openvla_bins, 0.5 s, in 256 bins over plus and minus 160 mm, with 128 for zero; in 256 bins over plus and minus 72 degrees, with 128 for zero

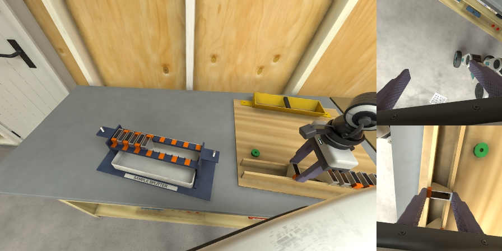R 357 143 493, 0 66 75, 16 -74 66, 52. L -462 282 158, 0 67 75, 83 -42 37, 128. Base. Head -17 48. Camera 540, 0 -66 -75

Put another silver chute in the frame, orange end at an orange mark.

127 114 112 128 128 128 82 128 128 128 128 128 128 255 128 128 128 128 128
